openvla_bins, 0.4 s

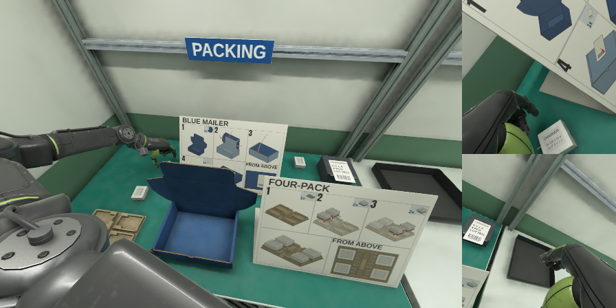R 555 57 281, 0 71 71, 45 -63 63, 96, tips 15 -12 123, 21 106 124, 4 106 125, -13 107 122, -28 104 102. L -296 28 760, -1 71 71, -68 51 -52, 49, tips 15 -3 124, 15 -90 126, 6 -43 75, -10 -41 66, -21 -39 60. Base. Camera 627, 0 -71 -71

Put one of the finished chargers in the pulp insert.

128 128 128 128 128 128 255 128 128 128 128 128 128 128 128 128 128 128 128 128 128 128 128 146 147 128 128 128 65 128 123 128 128 134 128 128 128 128 128 128 127 128 128 127 128 128 128
